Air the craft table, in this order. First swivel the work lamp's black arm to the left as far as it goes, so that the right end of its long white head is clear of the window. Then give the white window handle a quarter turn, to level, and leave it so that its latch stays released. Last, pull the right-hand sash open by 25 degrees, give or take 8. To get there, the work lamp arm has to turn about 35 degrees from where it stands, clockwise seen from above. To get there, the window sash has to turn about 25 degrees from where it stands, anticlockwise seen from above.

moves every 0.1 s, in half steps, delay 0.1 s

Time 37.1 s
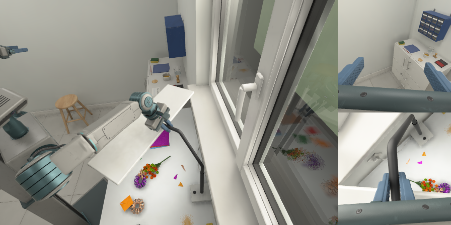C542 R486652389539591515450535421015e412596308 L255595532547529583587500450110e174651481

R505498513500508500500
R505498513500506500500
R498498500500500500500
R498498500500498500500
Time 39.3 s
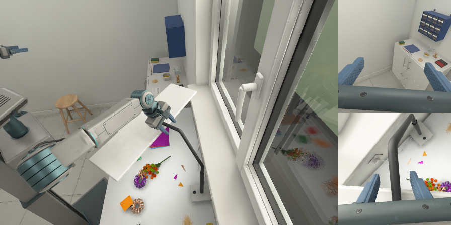C542 R487652391539591513447534423053e412594311 L255596532547529583587500450110e174651481

R488470492502496498500
R484442483497496495500
R483414471493494489500
R491398461487490480500
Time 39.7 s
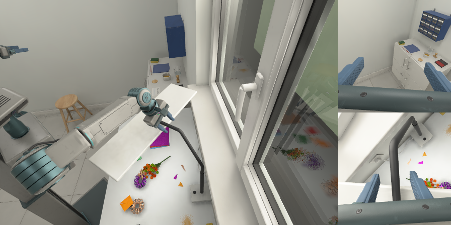C542 R486646389541590513449535421053e410594309 L255596532547529583587500450110e174651481

R501392452482486473500
R517394447478484468500
R528398442478484466500
R537402438478484466500
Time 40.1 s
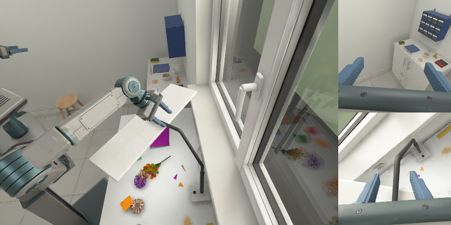C542 R486628381554584508461533414053e401590307 L255596532547529583587500450110e174651481

R545404436478484466500
R551408435477484464500
R553410435477482464500
R559414435476482465500
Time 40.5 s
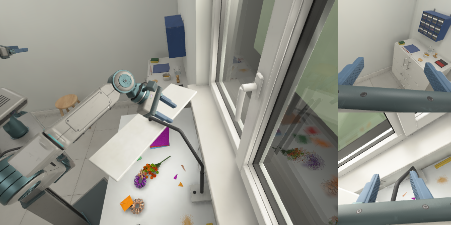C542 R494612371569572504477528407053e398590303 L255596532548529583587500450110e174651481

R563416434476484465500
R570422437477484464500
R574426438477484464500
R578432439477484464500
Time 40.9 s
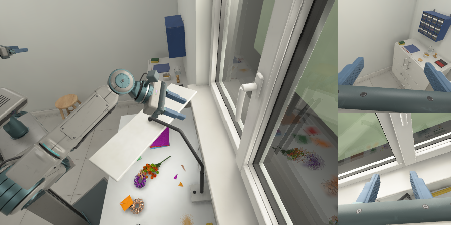C542 R506598360582557503492518402053e399594298 L255596532548529583587500450110e174651481

R583440442478484466500
R583452450478484468500
R582466463481486471500
R565482477487490478500
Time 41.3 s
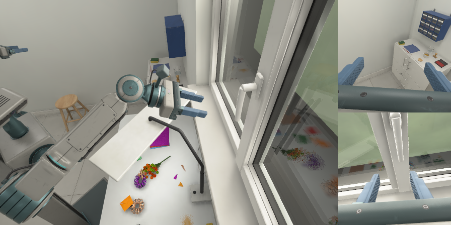C542 R520588351591540506504505400053e403599296 L255596532548529583587500450110e174651481

R546492487
R523498495
hold
R500496498
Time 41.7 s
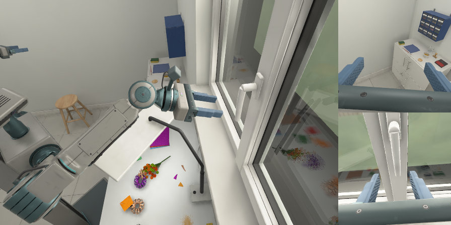C542 R528587349594534507507500400053e408602297 L255596532547529583587500450110e174651481

hold
hold
hold
R514508499
R531516499500502500500
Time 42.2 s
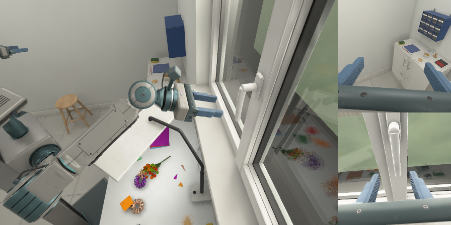C542 R528587349594534507507500400053e408602297 L255596532547529583587500450110e174651481

R555530498
R574538500
R580538500
R574534500500502500460
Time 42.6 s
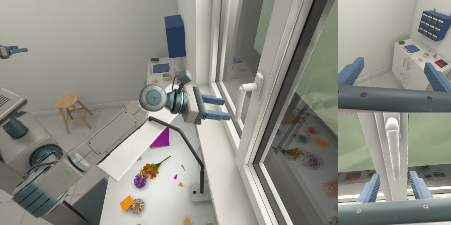C542 R536592349594534506507500400053e412602301 L255596532548529583587500450110e174651481

R553522500500502500460
R533512499500502500460
R514502499
hold
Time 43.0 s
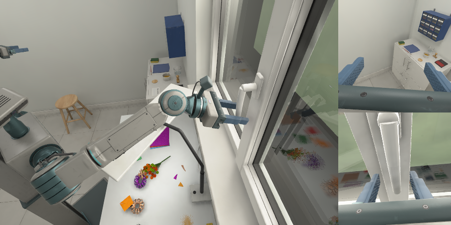C542 R548597349594535505506500400053e418602307 L255596532547529583587500450110e174651481

R498496498500500500467
hold
hold
hold
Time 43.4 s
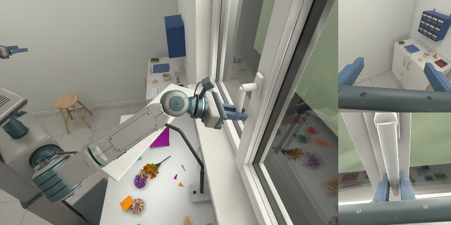C542 R548597349594534505505500400017e418602308 L255595532547529583587500450110e174651481

hold
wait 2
R497496488492500500500
R498496474484500500500
R498492455471500498500
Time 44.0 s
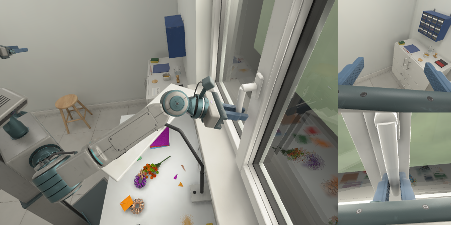C542 R548597349594534505505500400017e418602308 L255595532547529583587500450110e174651481

R498490439458500497500
R498484429452500497500
R498480418450502497500
R498474418452504497500
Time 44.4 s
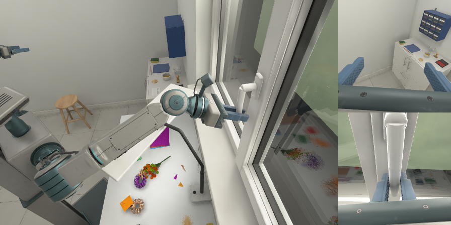C542 R548597346594534501507482402018e418604306 L255597535547530583587499451110e173651480

R497470423452504495500
R495466433452504495500
R496462437452504495500
R495458442454504494500
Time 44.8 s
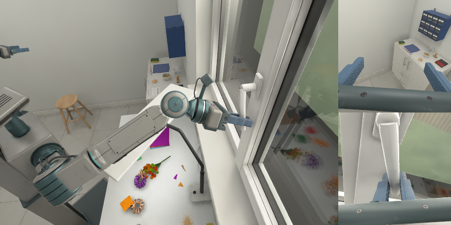C542 R549595338594532492507455411017e418604305 L256596534548530583587500450110e173650480

R494456446454502494500
R494452448454502494500
R493448452453502492500
R492444455453502492500
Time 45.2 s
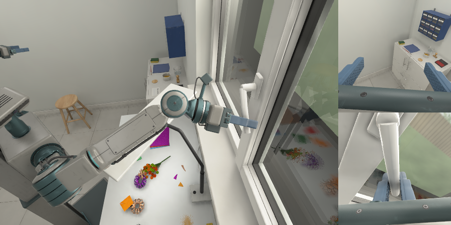C542 R549591333595528484507434425017e417604305 L256596533547529583587500450110e174651480

R491442459453502492500
R489438461451502493500
R488436466451502493500
R489434470451502493500
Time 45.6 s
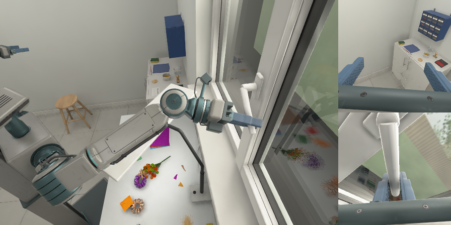C542 R550586328595521478506416445017e417603306 L256596533547529583587500450110e174651480

R488432476453502492500
R487430480453502490500
R488430484453500490500
R487418489451500491500
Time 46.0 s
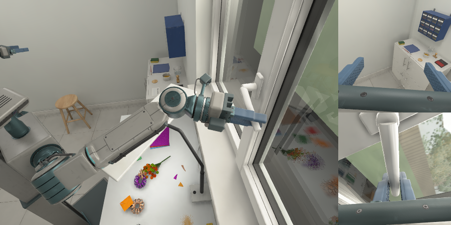C542 R550580325595513473504405469017e417602307 L256595532547529583587500450110e174651480

R487420495453500492500
R487426499461500492500
R486438501473500492500
hold
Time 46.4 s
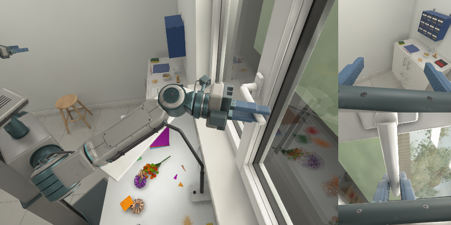C542 R550574324596505471503400496017e417600309 L256595531547529583587500450110e174651481

R486456503
R486458503496500493500
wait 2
R484468500498498492500
R477476497503496493500
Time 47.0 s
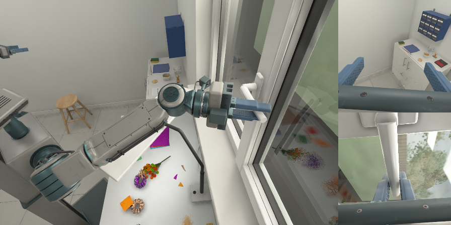C542 R550572324596503471503400501017e417600309 L256595531547529583587500450110e174651481

R462482494503492493500
R442486491503486495500
R421488485501482496500
R407488480502478498500
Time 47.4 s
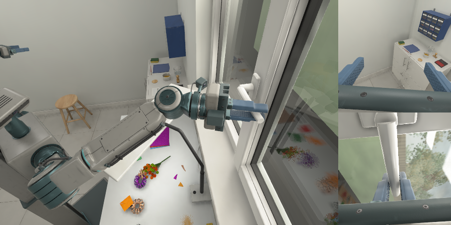C542 R547572324597501475502400500017e415603302 L257595532547529583587500450110e174651481

R404494475502476498500
R405496470502476498500
R408496468502476498500
R412496465502476500500
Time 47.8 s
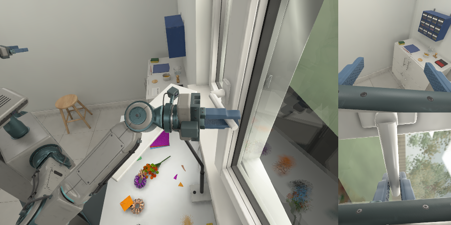C542 R531572320599501490501400500017e410618285 L255595532547529583587500450110e174651481

R415496462502476500500
R421496461502476500500
R430496463502480500500
R443494468502482500500
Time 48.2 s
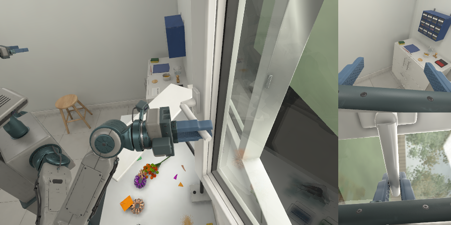C542 R515572314600501505501400501017e412639276 L255596532547529583587500450110e174651481

R462494476502488500500
R476494485502492500500
R488494491
hold
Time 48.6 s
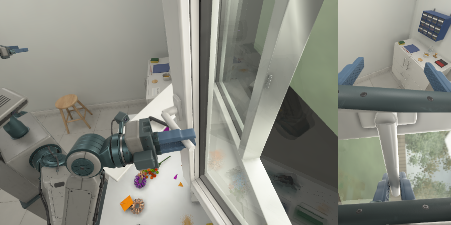C542 R507572310599501514501400500017e416650276 L255596532547529583587500450110e174651481

hold
hold
R495492497500500500500
hold
hold
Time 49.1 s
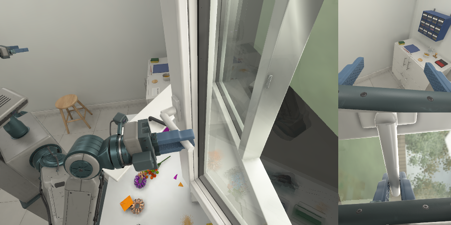C542 R507572310599501514501400500017e416650276 L255596532547529583587500450110e174651481

hold
R495496497500500500540
R495496497500500500540
R495496497500500500540
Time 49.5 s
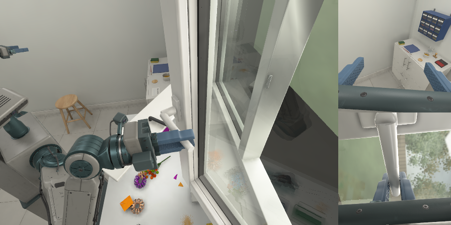C542 R507572310599501514501400500017e416650276 L255596532547529583587500450110e174651481

R495496497500500500540
R495496497500500500540
R496498499500500500534
hold
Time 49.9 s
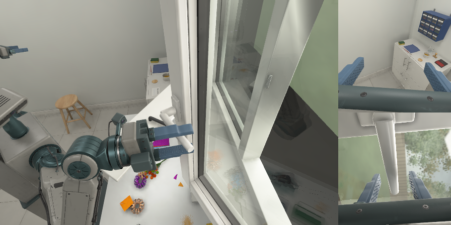C542 R506572309599501514501400500056e416650276 L255595532548529583587500450110e174651481

hold
hold
hold
R494498499500500500540
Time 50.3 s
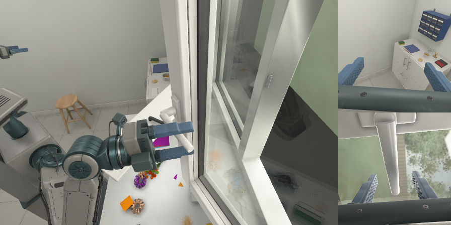C542 R507572309599501514501400500063e417650276 L255596532547529583587500450110e174651481

R485500495502500500540
R470498493502500500525
R447496492
R426492490
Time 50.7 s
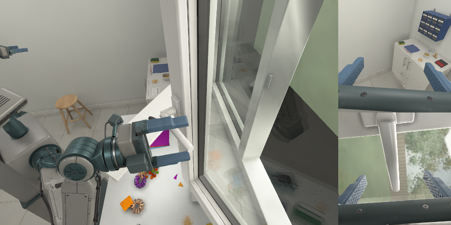C542 R504572309599500514501400500103e418653277 L255596532547529583587500450110e174651481

R411484487
R409478486
R417468486
R434466490
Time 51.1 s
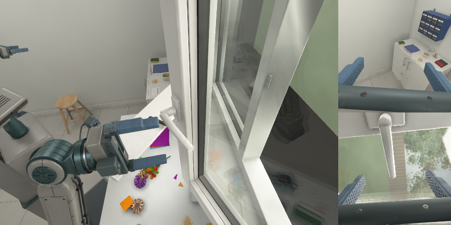C542 R489570306599500514500400499109e417655276 L255596532547529583587500450110e174651481

R457468493
R475476498
hold
R498494500
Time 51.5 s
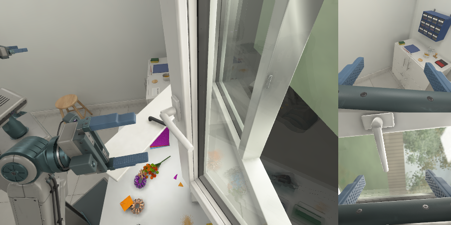C542 R482565305599500514501400500109e405647269 L254596532547529583587500451110e174651481

hold
hold
hold
hold
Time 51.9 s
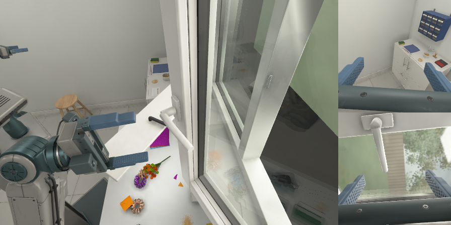C542 R482565305599501514501400500109e403646268 L255595532548529583587500450110e174651481

hold
hold
R498498502
hold
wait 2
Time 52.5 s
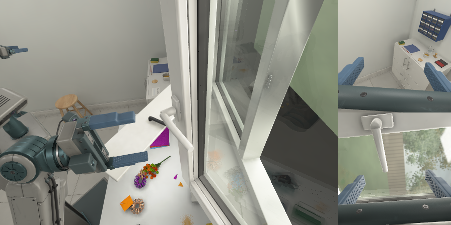C542 R482565306599500514501400500109e403646268 L255595532547529583587500450110e174651481

hold
R500498500
hold
hold
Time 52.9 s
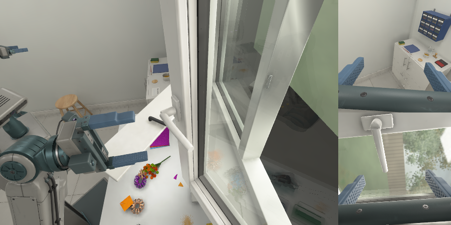C542 R482565306599500514501400500109e403646268 L255595532547529583587500450110e174651481

hold
hold
hold
hold
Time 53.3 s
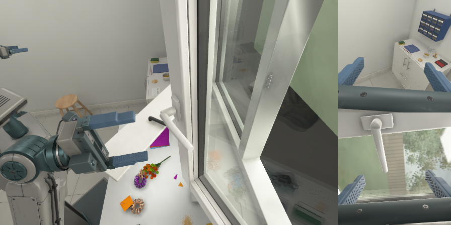C542 R482565306599500514501400500109e403646268 L255595532547529583587500450110e174651481

done
